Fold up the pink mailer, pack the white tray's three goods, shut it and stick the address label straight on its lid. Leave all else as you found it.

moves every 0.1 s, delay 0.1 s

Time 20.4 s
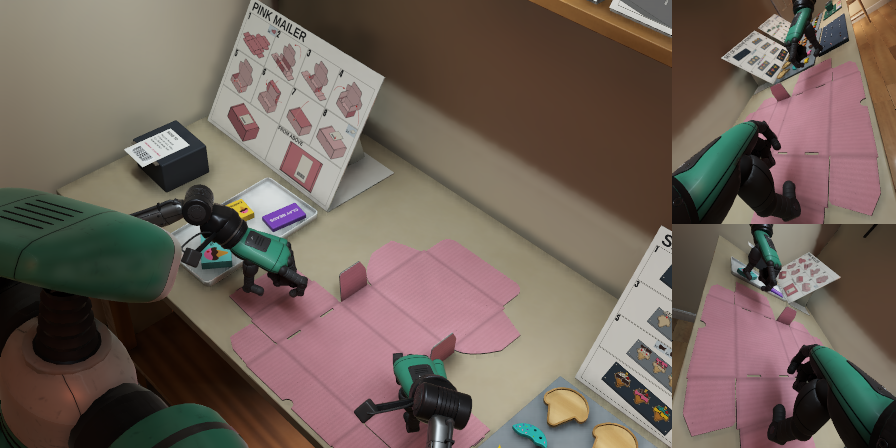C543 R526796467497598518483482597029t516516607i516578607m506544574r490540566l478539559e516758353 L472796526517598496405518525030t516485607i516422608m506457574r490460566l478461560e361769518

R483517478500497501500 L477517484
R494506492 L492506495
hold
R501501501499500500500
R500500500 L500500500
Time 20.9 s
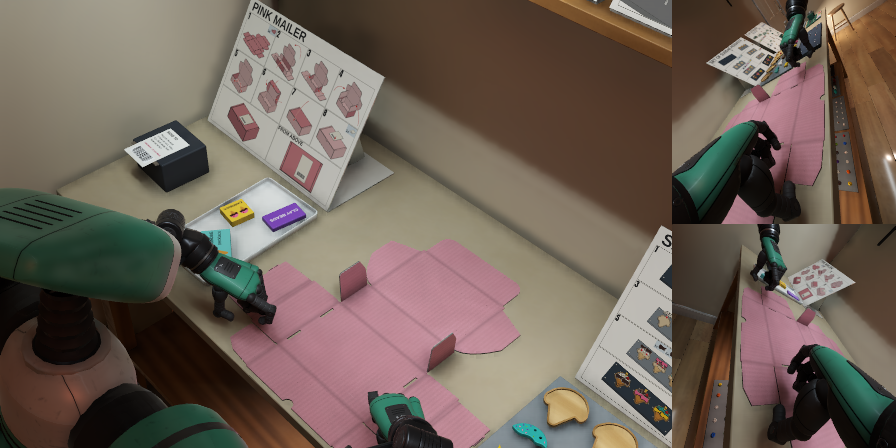C543 R518803457496598517478482596029t516516607i516578607m506544574r490540566l478539559e513753344 L461803519517598495406517529030t516485607i516422608m506457574r490460566l478461560e349765515

hold
R500502500 L500502500
R500511501 L500511501
R499520502 L500520502
R499520501 L500520502
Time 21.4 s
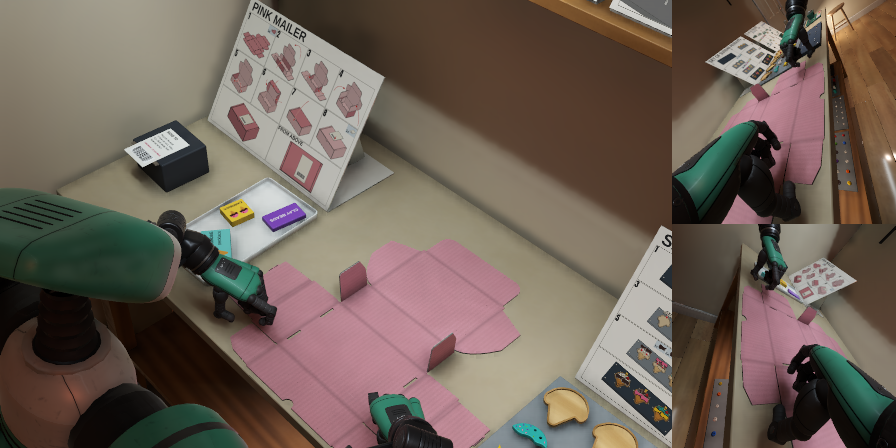C543 R518806457496599517478483596029t516516607i516578607m506544574r490540566l478539559e513754344 L461805519516599495406517529030t516485607i516422608m506457574r490460566l478461560e349766514

R499514501 L501514500
R494506506 L505506494
R490500510500501500500 L509500489
R491490510 L509489490500499500500
R492479510501502501500t503501499 L509478491499498499500t502498500
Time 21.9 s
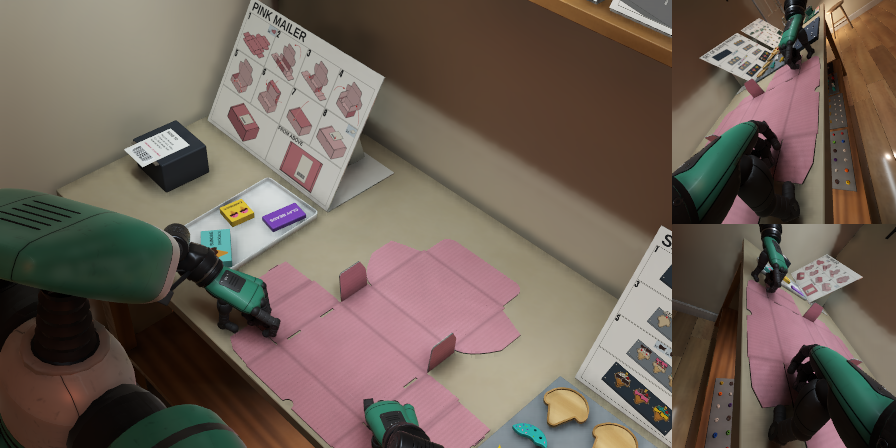C543 R516811459497599516479484596031t513514608i516578607m506544574r490540566l478539559e512758347 L463811518515599496406516529033t513487608i516422608m506457574r490460566l478461560e352769513

R490472512501505501500 L511473489499495499500t505495498
R486473515501508501500t506505497 L513474485499492499500
R482478520501509501500t508506497 L517478481499491499500t508492497
R480486523501509501500t509506498 L521486479499491499500t509493497
R480497525501509501500t509504498 L523496478499490499500
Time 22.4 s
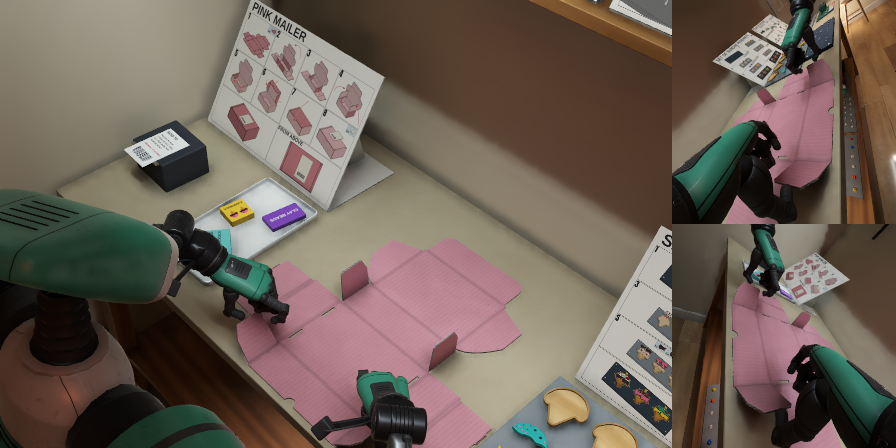C543 R512796465499599517489483598028t512517606i516578607m506544574r490540566l478539559e514759352 L469796512517599498403517519029t513483606i516422608m506457574r490460566l478461560e357770515

R480504525500510501500t508500499 L523504479499490499500t506499499
R481511523500510501500t505496501 L521510480499490500500t503503501
R483516520501510500500t502494502 L519515482500490500500t501505502
R487518516501510500500t501495501 L515517485500491499500t500505501
R490521512501509500500t500496501 L510521489500491498500t499504501
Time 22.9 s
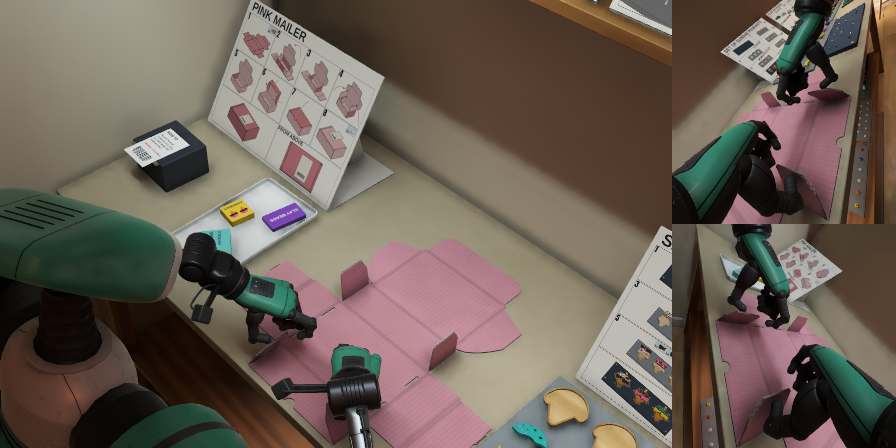C543 R503799477501599517505483598027t521518606i516578607m506544574r490540566l478539559e511770362 L479799503516599499401516503027t520481606i516422608m506457574r490460566l478461560e367779510

R494524506501507499500t499497500 L506524494500493499500t498503501
R498524502500505499500t498498500 L502523499501495500500t497502500
R501516500t497499500 L500516500t497501500
R501503500t496499500 L500504500500499499500
R500488501t496499500 L502485499t498501500
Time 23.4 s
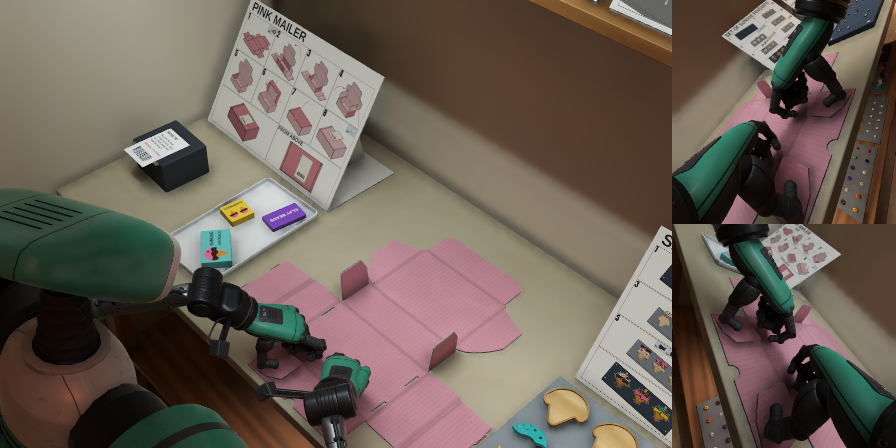C543 R500809480503598517516483597030t520516607i516578607m506544574r490540566l478539559e505777364 L482809500517599502402517493030t517484607i516422608m506457574r490460566l478461560e367784504

R501469502t496498500e511492506 L502467500
R507458496501499500500 L496458507500501500500
R515460486500497500500t499500500 L488461517500503500500t500499500
R526469478500495500500t501501499 L481470528500505500500
R535480475500494500500 L479480537500507501500
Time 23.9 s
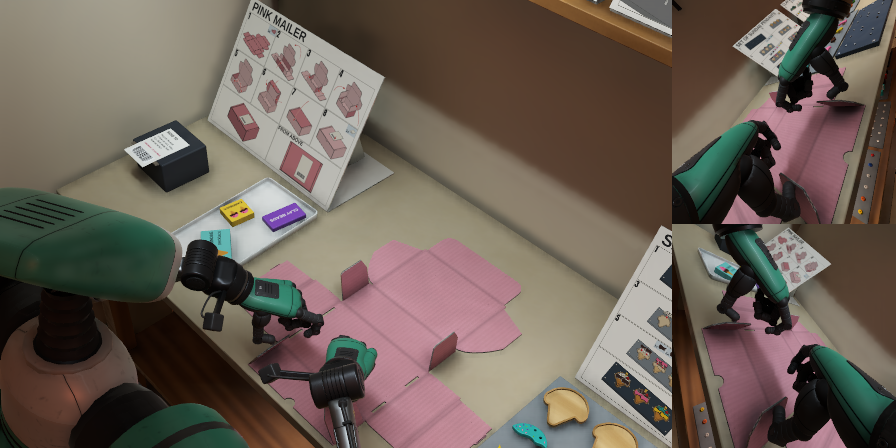C543 R503794478503598517514483597031t515515607i516578607m506544574r490540566l478539559e511771364 L480794503518598501402518494031t515485607i516422608m506457574r490460566l478461560e369781509

R541490477499492500500t501501500 L481490544500508502500
R545497479499491501500 L485498548500509502500
R547503482499491501500 L488504549500509502500
R546509483498491500500 L490509548500509502500
R543516484498492500500 L491516546500508501500
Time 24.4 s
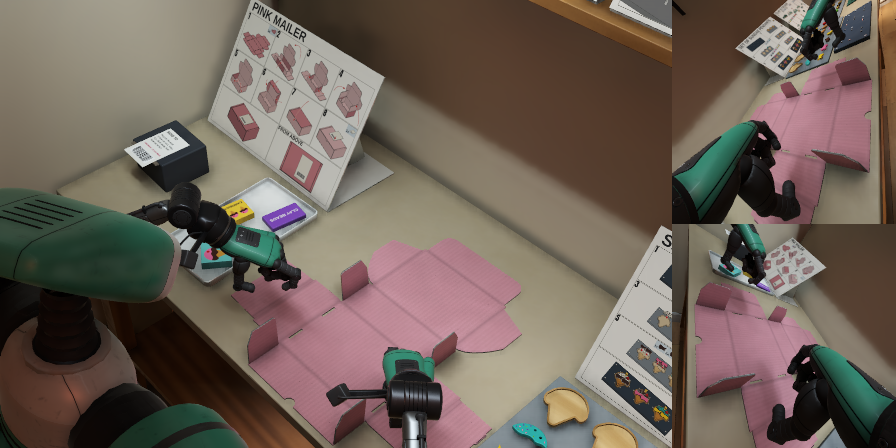C543 R528790465500599516498484599029t516516607i516578607m506544574r490540566l478539559e516756351 L470790529515599499402515510030t515484607i516422608m506457574r490460566l478461560e360768519

R541523485499493500500 L491523543500507501500
R537529486500494500500 L492529539500506501500
R531531488500495499500 L493531534501504500500
R518521493 L496521520501502500500
hold
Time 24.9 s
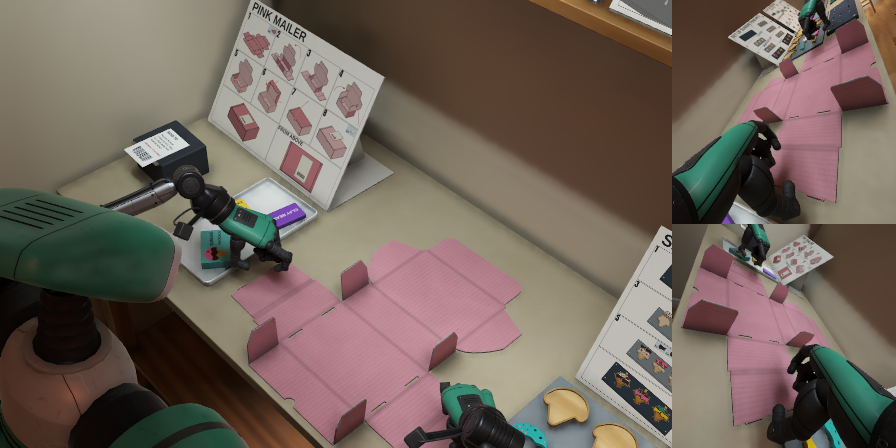C543 R547802458498599514488486598029t516516607i516578607m506544574r490540566l478539559e516758353 L466802549514599497403514521030t515484607i516422608m506457574r490460566l478461560e363768519

R500500499
hold
hold
hold
R501511501 L501511500
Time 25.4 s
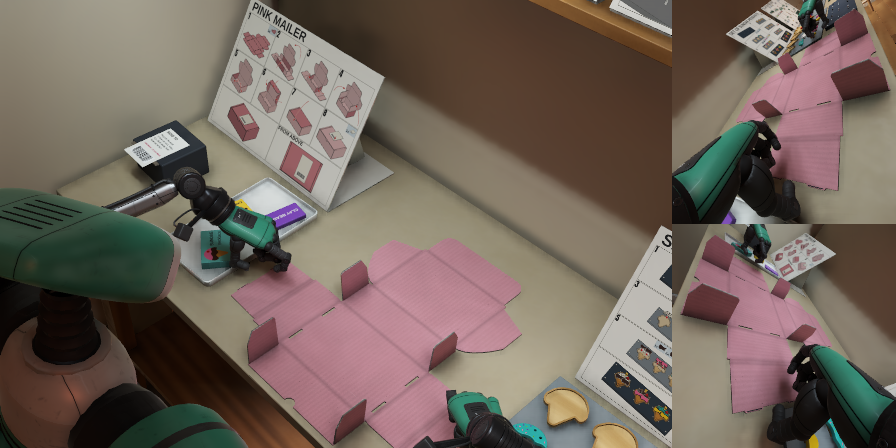C543 R548804457499599514487486598029t516516607i516578607m506544574r490540566l478539559e515759354 L465804550513599497403514521030t515484607i516422608m506457574r490460566l478461560e364769519

R502521501 L503521500
R502521501 L503521499
R501514500500500500500 L501514500
R500507500 L500507500
hold
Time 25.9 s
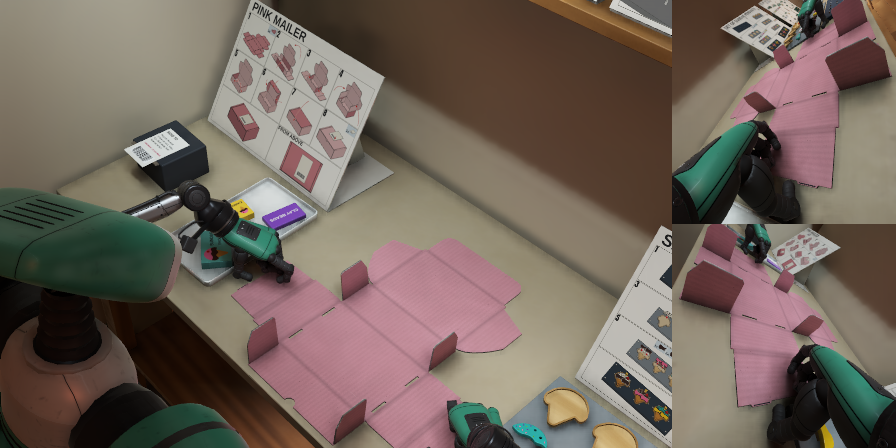C543 R549811458498599514487486598029t516516607i516578607m506544574r490540566l478539559e514762355 L466811550513599497403514521030t516484607i516422608m506457574r490460566l478461560e365771518

Rt500499500 Lt501501500
hold
R499504501 L501503499
R495503504 L503502496
R492500508 L505500493
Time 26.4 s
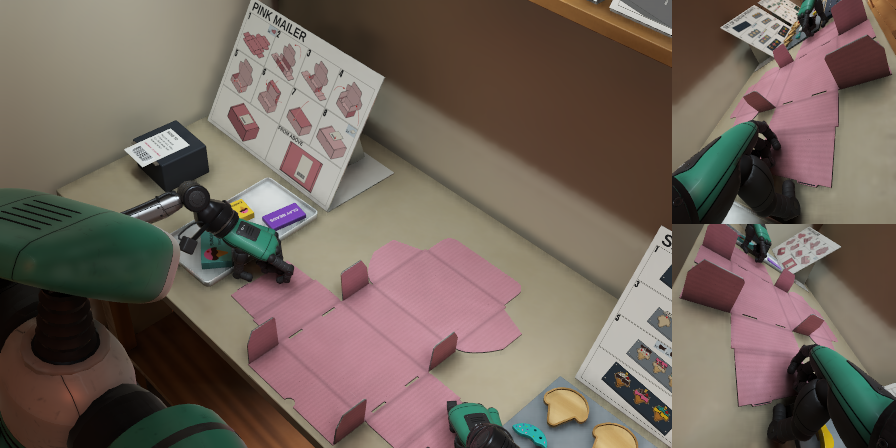C543 R549811458499599513487487598029t516516607i516578607m506544574r490540566l478539559e514762356 L466811550513599498403513521030t515484607i516422608m506457574r490460566l478461560e365771518

R492491509501499501500t501499500 L506490493499501499500
R492480508501497501500 L506479492499503499500t502500500
R489473510501494501500 L508473489499506499500
R484474512501491501500t504503499 L510475484499509500500t505497499
R481479515500489501500t505504498 L513480481499511500500t506496498
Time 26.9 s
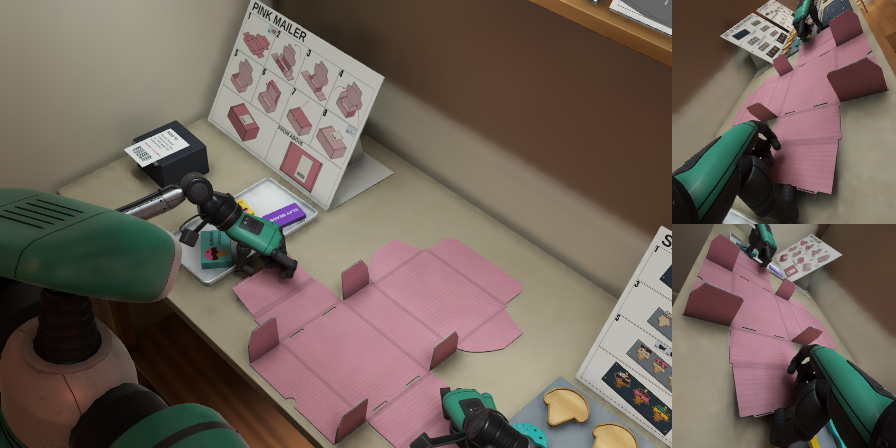C543 R546804461498599513482487598033t512513608i516578607m506544574r490540566l478539559e516761357 L468804548513599497404514526033t513487608i516422608m506457574r490460566l478461560e367770519

R479484518500488501500t507504498 L515484478499511500500
R477490520501489501500t507504498 L517490476499511500500t507496498
R476496521500489501500t507503499 L518496475499511500500t506497499
R476502520500489501500 L518502475499511500500
R477507519500489501500t505498500 L516507475499511500500t505501500
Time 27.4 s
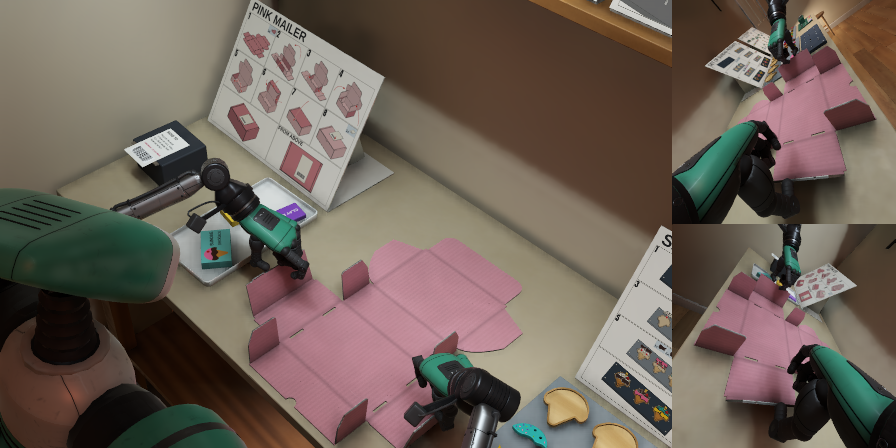C543 R535794470495599512461487591026t516520606i516578607m506544574r490540566l478539559e519762368 L477794537512599495413513547026t516481606i516422608m506457574r490460566l478461560e378769522

R478513518500489501500t504497501 L515513477499511500500t504503501
R480514517501489501500t502497501 L514516479499512499500t503504501
R483517513501488500500t500497500 L511517482499512499500t500503501
R487521509501488500500t499498500 L507521486500511500500t499502500
R492523504500491500500t498498500 L504524492500509500500t498502500
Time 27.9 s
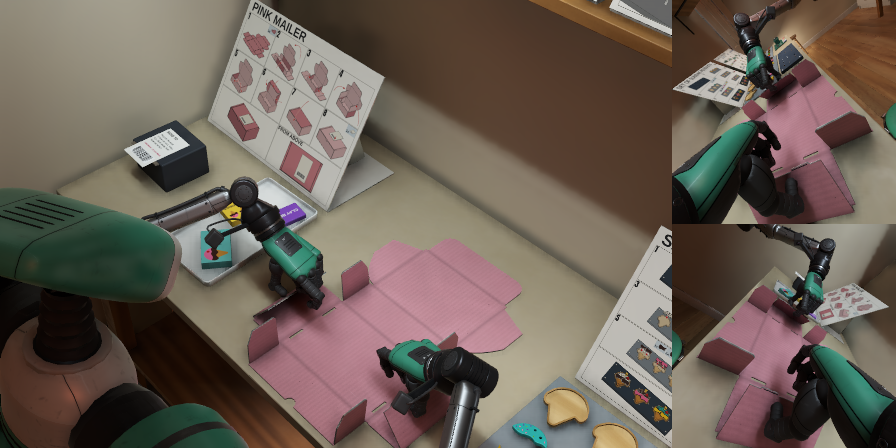C543 R526801478492599511444486582029t520516607i516578607m506544574r490540566l478539559e518766377 L484801526511599491424514563029t520484607i516422608m506457574r490460566l478461560e385772520

R497522501500494500500 L501523497500507500500t498501500
R499516500500496500500t498499500 L500515499t498501500
R499505500t498499500 L500504500t498501500
R499483501t498499500 L500483500t498501500
R501464500t499500500e509487498 L500464501t498500500i500501500
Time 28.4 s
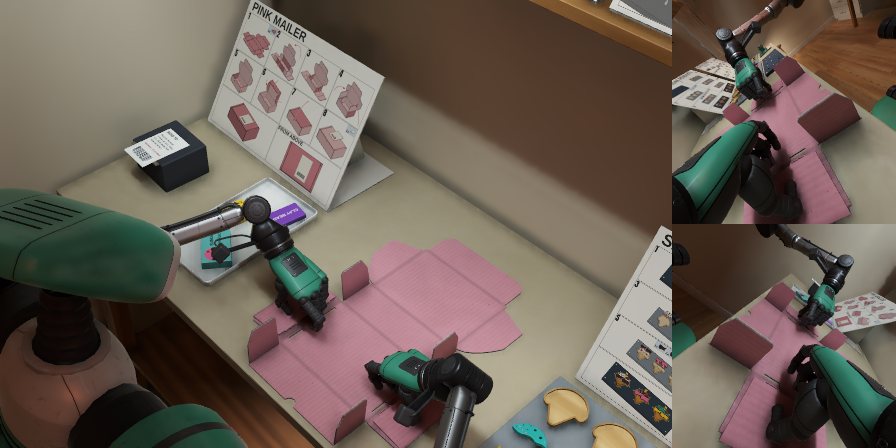C543 R523809479491599510435486575030t517516607i516578607m506544574r490540566l478539559e516768381 L485809524509599490431513571030t518484607i516422608m506457574r490460566l478461560e389773519

R507458493499500499500t499504499i500497499m500500499r500500499l501500499 L493458507501500501500
R515463484497500498500t500507499i501494499m500500497r500500497l501500497 L484464515502500502500t499498499i500502500
R522473478496500496500t500504499i500497499m500500497 L477473522504500504500t500497500i500503499m500500499r500500499l501500499
R526482474494500495500t501504499i501496500m500500497r500500497 L475482526505500506500t500495499i500505498m500500497r500500497l501500498
R523489477494500496500t501499500i500500501m500500503r500500503l500500503 L478489523505500505500t501494499i501506499l501500497
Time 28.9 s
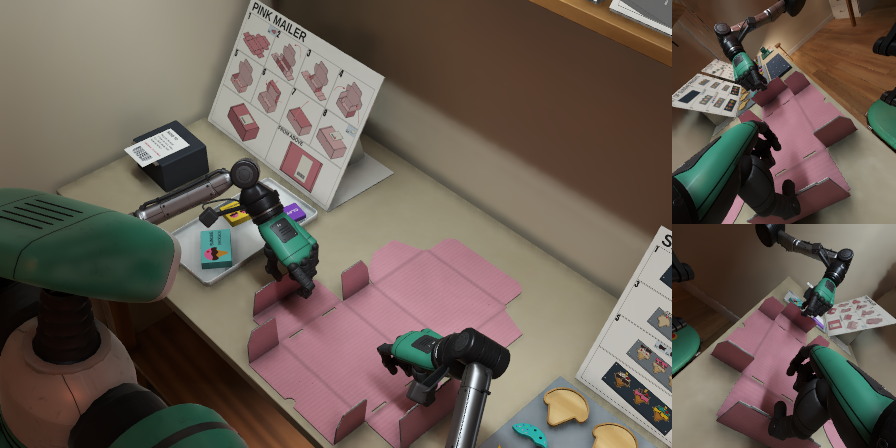C543 R529791473495600507435491575023t516520606i517574606m506544571r490540564l479539557e521761378 L479791530506600494430509571027t516483607i516424607m506457574r490460566l478461560e386767524

R518494482496500497500t500500501i500498500m500500503r500500503l500500503 L482495517504500504500t501496500i500503501m500500501r500500501l500500501
R510501490497500498500t500506499i501493498m500500501r500501500l500501500 L489501510
R504506496t500503500i500498501m500500501r500500501l500500501 L496506504501500501500t500502500
R500506499t500504499i500496500m500500499r500500499l501500500 Lt500497499i501506498m500500499r500500499l500500499
Rt500499501i499502502m500500501r500500501l500499501 L500502500t500499500i500501500m500500501r500500501l501500500
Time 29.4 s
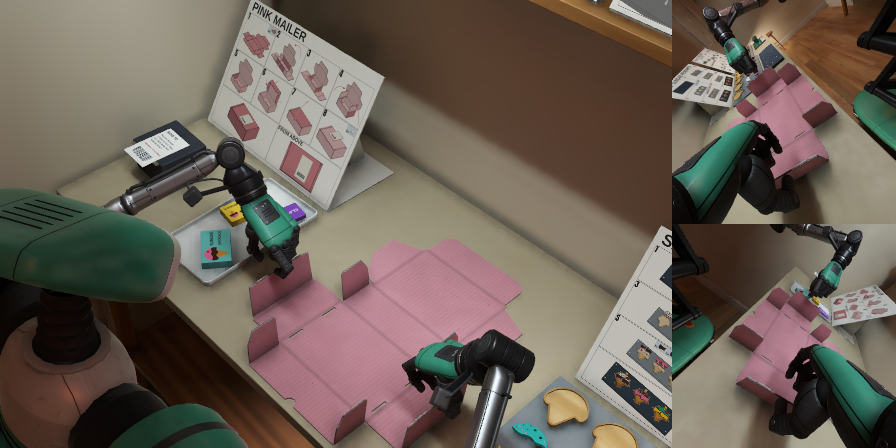C543 R538790465500600500435500576016t517525606i517569607m506543573r490540565l479539559e522757375 L470790538500600500430500571021t517478606i517429608m506457574r490460566l479461560e382764526

R500500500 Lt500497499i500503499m500500499r500500499l500500499
Lt500501500i499497501m500500501r500500501l500500501
R500501500t500502500i500498500 L500501500t500499501i500501501
R499508500i501497499 L500508500t500500501i500501500
R499515499t501502500 L499516499t501497500i501504499m500500498r500499498l501500498
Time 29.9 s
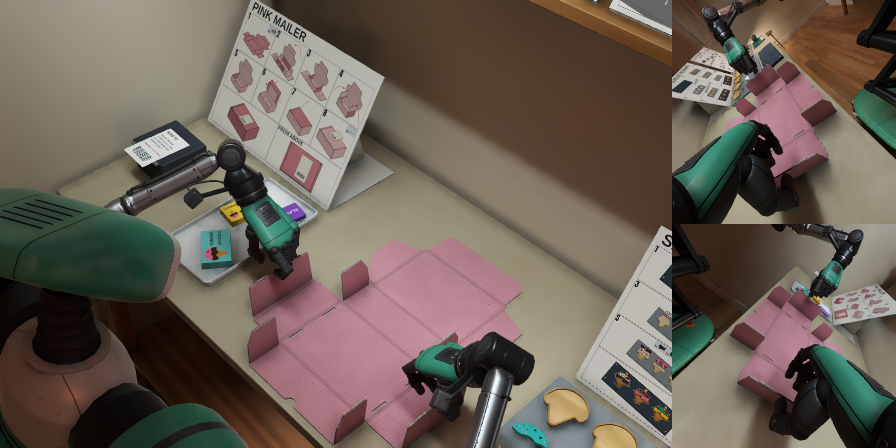C543 R538791465500600500435500576016t517525607i517569608m506543574r490540566l478539560e522757375 L471790538501600500430500571017t516476606i517431608m506457574r490460566l478461560e382764526

R499519499i500499500 L499520499500501500500t501496500i500504500m500499500r500499500l501500500
R499518499t500502499i500497499m500500499r500500499l501501499 L500518500t500499499i500501500r500500501
R499511499t500501500i500498501m500500501r500500501l501500500 L500511500t500496499i500503499m500500499r500500499l500500499
Ri500499500 Lt500498500i500501500m500500501r500501500l499500500
Rt500503499i500497499m500500499r500500499l500500499 Lt500499500i500502500m500501500l500500499
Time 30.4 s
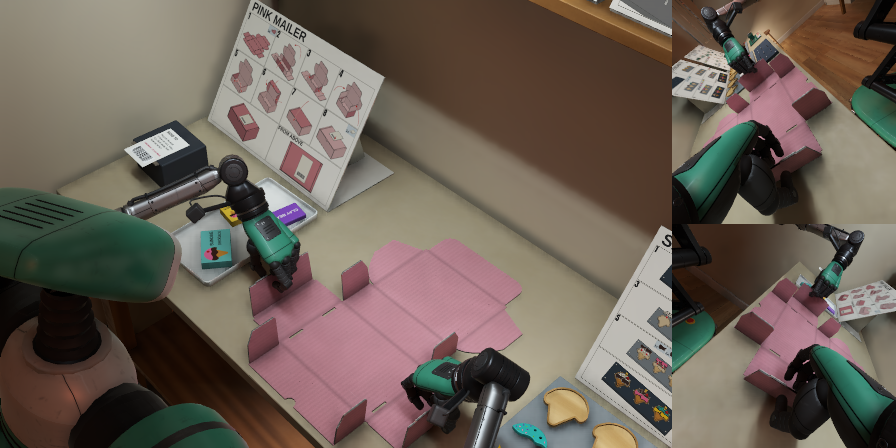C543 R537799464500600500435500576012t517527606i518566608m506543574r490540566l479539559e521760374 L470799538500600500430500572011t517471606i518436607m506456573r490460565l479461559e381766525

Rt500504500i500496500m500501500r500500499l500501500 Lt500500501i500501501m500500501r500500501l500500501
Rt500504500i500496500r500500501l500500501 Lt500496501i500504501
Rt500503501i500496501m500500501r500500501l500500501 Lt500496500i500504500
Rt500502500i500495500 Lt501496500i501505500
Rt500502500i500495500 Lt501497500i501505500
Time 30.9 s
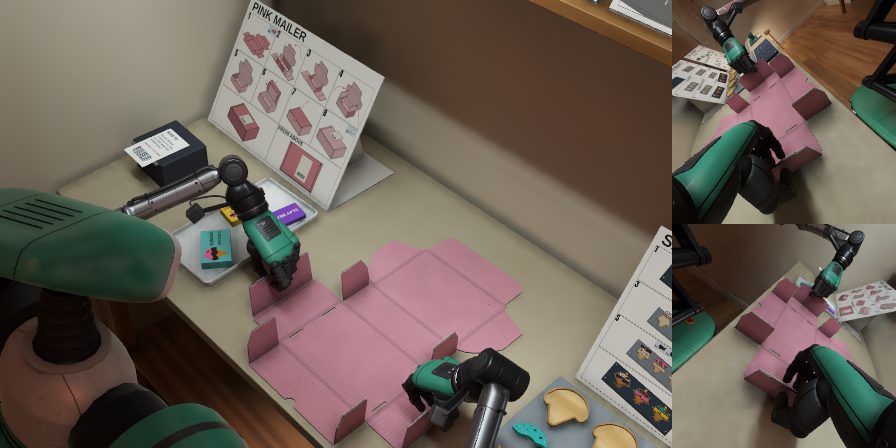C543 R537798464500600500435500576005t517532607i518561608m506544574r490540566l479539560e521760374 L470799538500600500430500572005t517468607i518439608m506457574r490460566l478461560e381766525

Rt501503500i501495500 Lt500498500i500505500
Rt500503500i500495500 Lt500498500i501505500
Rt500503500i501495500 Lt500497500i501505500
Rt500503500i501496500 Li501504500
Rt500503500 Lt500497500
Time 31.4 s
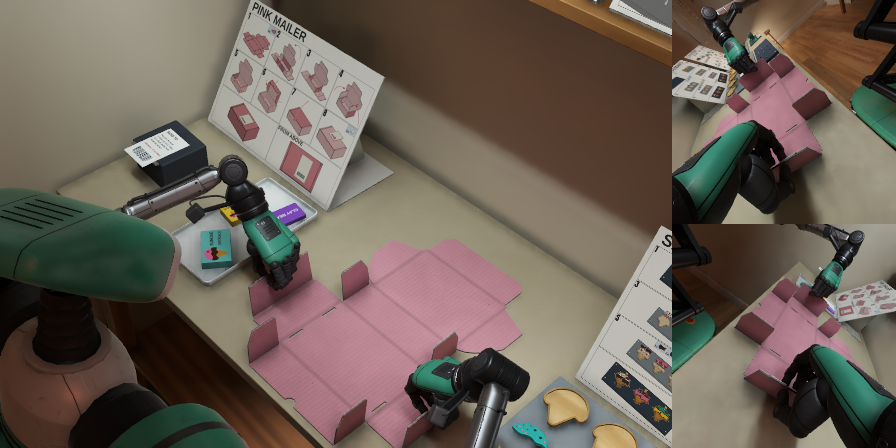C543 R537798464500600500435500576000t517536607i519553608m506543574r490540566l479539560e521760374 L470799538500600500430500572000t518464607i519447608m506456574r490460566l478461560e381766525

Rt500499499i500499499 Lt500500498i500502498
Rt500502497i500496497m500500498r500500498l500500499 Lt500497497i500505497m500500498r500500498l501500498
Rt501505496i501493495m500500497r500500497l501500497 Lt501494495i501507495m500500497r500500497
Rt501507496m500500497r500500497 Lt501493496m500500497r500500497l501500497
R499498501t501508497i501493496m500500497r500500497l501501497 L501499499500500501500t501492497i502507496m500500497r500500497
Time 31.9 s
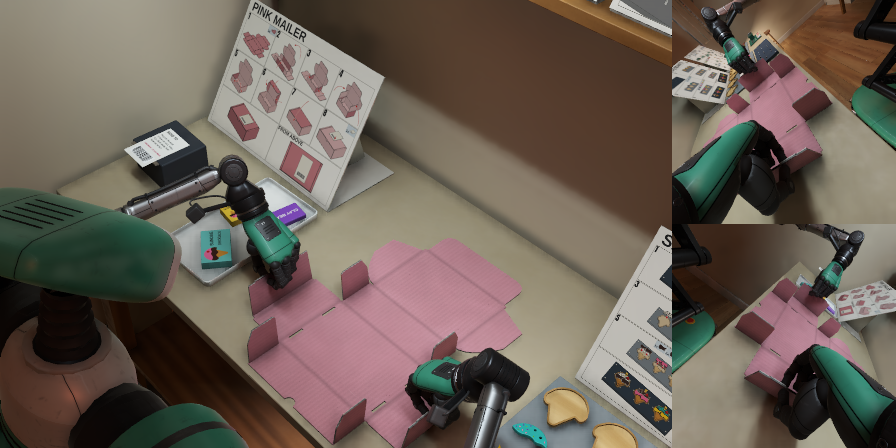C543 R537798464500600500435500576000t518536606i519552607m506544572r490540564l479539558e521760374 L470799538500600500430500572000t518464606i519448608m507456572r490460564l479461558e381766525

R494492506498501497500m500500497r500500497 L505493493502500503500t501492497m500500497r500500497l501500497
R489487512495501495500m500500497r500500497l500500498 L511487487505500505500m500500497r500500497
R486486516493500494500m500500497r500500497l500500498 L514486484507500506500m500500497r500500497l500500498
R484487518492500493500 L516487483508500506500i497507495m500500497r500500497l500500498
R483489518491500493500t501506497i502493495m500500497r500501497l500501498 L517489481508500507500
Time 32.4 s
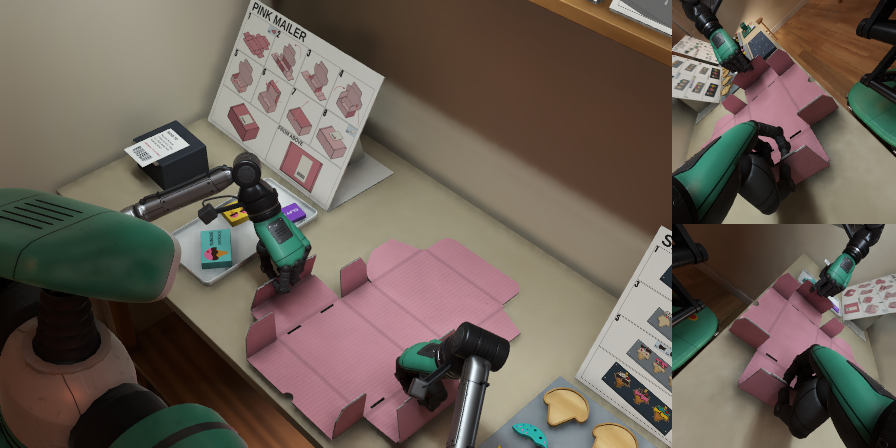C543 R532793470509599490436513576000t517537606i519552608m507544567r490540559l479540554e523758381 L476793532491599509431487571000t518463606i525449608m507456566r490460559l479461554e388764526

R482491519491499493500 L517490480508500508500i496508495m500500497r500499498l500499498
R482493519492499493500i501492494m500500497l500501498 L517492479508500508500
R481494520493500493500i497491493m500501498r500501499 L518493479507500507500
R481496520494500495500e499493526 L519496479505500505500t502492496i498510491m500499499r499499499l500499499
R481498520496500497500 L519499480503500503500
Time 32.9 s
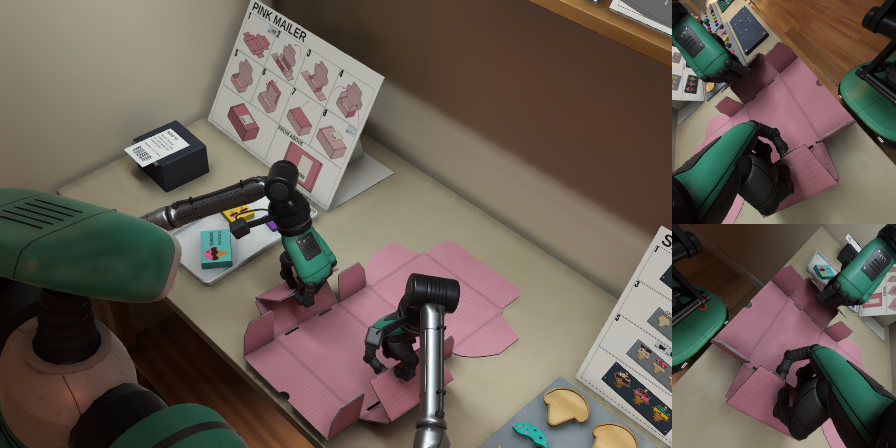C543 R524789479520595477439531573000t518537605i525553610m507544563r490541557l478541552e523756393 L484789523479595522433470568000t517464606i522447610m507456563r491459557l479460552e400762525

R482501520500500500500i497490492m500501499r499501499l500501499 L518501480
R485502516502499503500 L514501484498500498500t504493498r500498499l500499500
R501495499505499505500t503505500i499488491r499501499 L499495500495500495500
R517487481507500506500 L483488518493500494500
R525487472509500508500 L475487528491500492500t504494500
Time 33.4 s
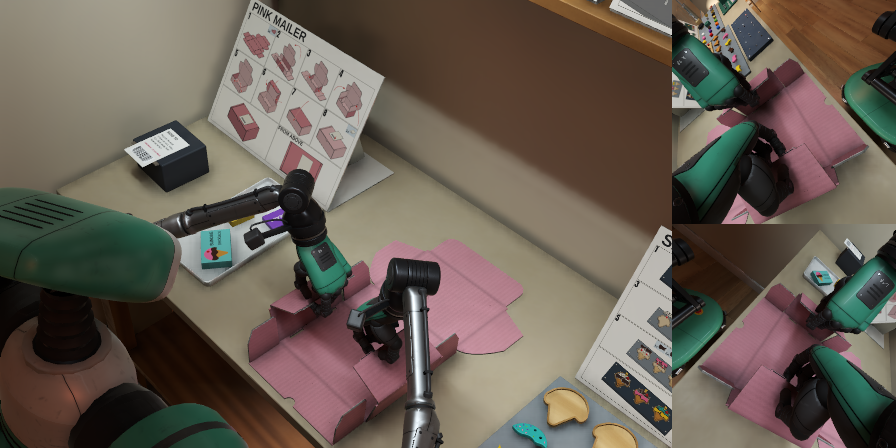C543 R520788484518596479438528573000t516537604i519554611m506545562r490543556l478542551e522755400 L488788518481596520433472568000t517463604i520446610m507455563r490457556l478458551e406762523

R527491470510500510500 L473492530490500491500
R529497469512500511500 L472498530488501490500
R527501470512500511500t502505499i502494495 L474501529488500489500t502496499i501507494
R517502481508501507500t500502499i500499499 L483502519492500493500t500498499i500501499
R506501493t499500499i499502502 Lt499500499i499498501
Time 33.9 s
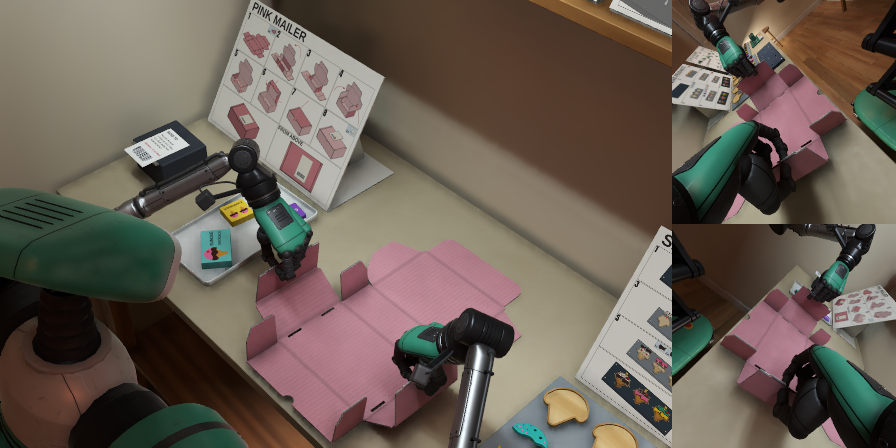C543 R533785469500600500435500576000t518537606i520551608m507545562r489543556l478542551e523757377 L475785533500600501430500571000t519464606i523449607m507455563r490457556l478458551e386764526

R501500499t499498500i499503502 Lt498501499i497497501
Rt499497501i499503501 L501500500500500500500t499503500i499497501
Rt499497499i499503500 L500499500t500503500i500497501
Rt500494500i499508499m500499503r500499502l500499502 Lt500506502i499492500m500501503r500501502l500501501
Rt500492500i499511499m500499504r500499504l500499503 Lt499507501i498490499m500500506r500503503l500500503
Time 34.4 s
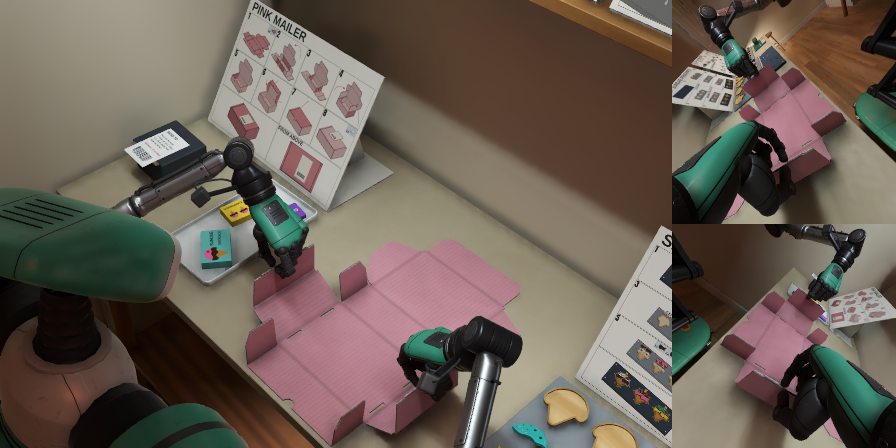C543 R534785468500600500436500577002t517533605i518555610m507545562r489543556l478542551e523757377 L474785533500600500430500572002t518466605i520445609m507455563r490457556l478458551e386764526

Rt500495501i499508499m500500506r501497505l500499503 Lt499505501m500500506r500502506l500501503
Rt500499501m500500506r500499506l501498505 Lt500501500m500500506r500501504l501502506
Rt501502500i500501499m500500506r500500504l501499503 Lt500499500i499499500m500501505
Rm500499505r500501503l500500503 Lm500501504r500500502
Rr500500502l500500502 Lr500500502l500500502
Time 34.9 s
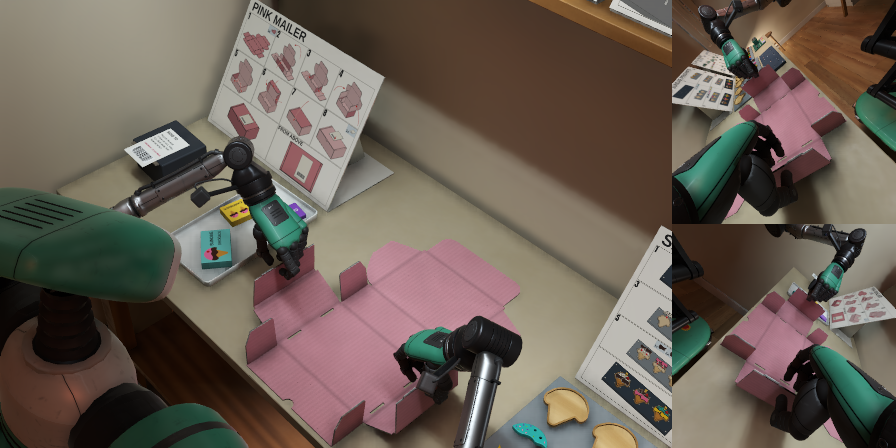C543 R534785468500600500436500577011t517529606i518565608m507544572r490541563l478540557e523757377 L474785533500600500430500572010t517471607i518435608m507457573r490460562l479461558e386764526

Rr500500502 Lr500500502
Lr500500502
R499497500r500500501l501500501 L500497499r500500502
R497483503500502500500 L499485498
R494470507500505500500l501499501 L498473495502500500500i500499500r500500501
R488478514500511500500 L495478487506500499500t500501500
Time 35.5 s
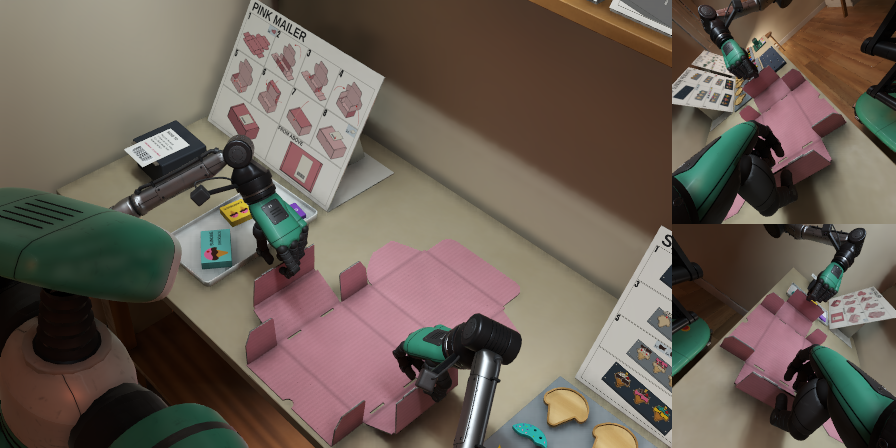C543 R533781469500600500437500578010t518529606i518565608m507544574r490541566l479540559e524756378 L474781533500600501430500572010t517471606i518435608m507457574r490460566l478461559e387762527

R482495519500516500500 L492492479509501498500
R479504522500518500500 L491501476509501497500
R479506523500519500500e498504505 L491504475509501497500
R479507524500519500500 L491506476509501497500
R479507523501518500500 L491506476510501497500t500501500i500499500
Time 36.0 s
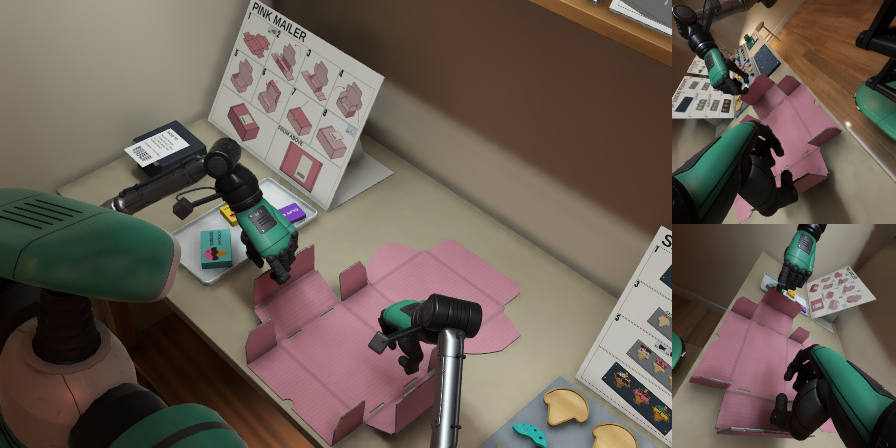C543 R524779479500600499461501592010t518529606i518565608m507544574r490540566l479539560e523757380 L471778523504599515431492572011t517472606i518434608m507457574r490460566l478461559e380763526

R478507523501518500500 L491506476510501497500
R479507523500519500500 L491506476509501498500
R479507523500519500500 L491506476509501498500
R481506521500517500500 L492505478509501497500
R488503513500511500500 L495503486505501498500
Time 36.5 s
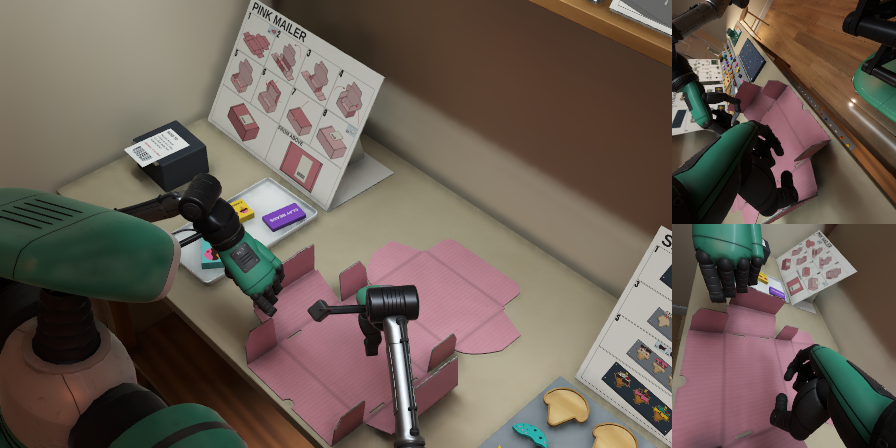C543 R512783493500600500498500600010t518529606i518565608m507544574r490540566l479539560e520762391 L466782510510593535431481570012t517472606i518434608m507457574r490460566l478461559e371765524

L498501495
hold
hold
hold
Rt512507502i499507504m499500505r500500501
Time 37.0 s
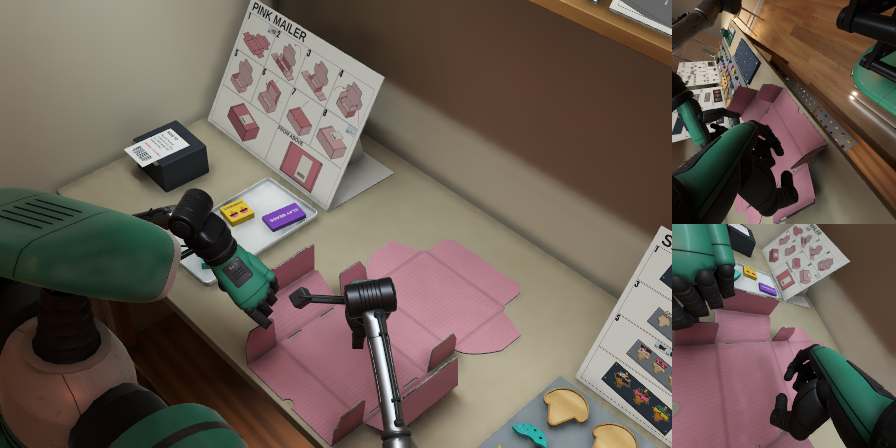C543 R510784495500600500505500600010t518529606i518565608m507544574r490540566l479539560e519762392 L465782507511592538432479570012t517472606i518434608m507457574r490460566l478461559e371765524

Rt534522500i497536510m498511532r500500517l500499504
Rt545540490i503560501m496554551r496526548l496508529
Rt534551476i509562485m498597528r493578545l487542544
Rt507552468i509536484m500595492r493597513l480577522
Rt489537474i507514490r497573482l485572494
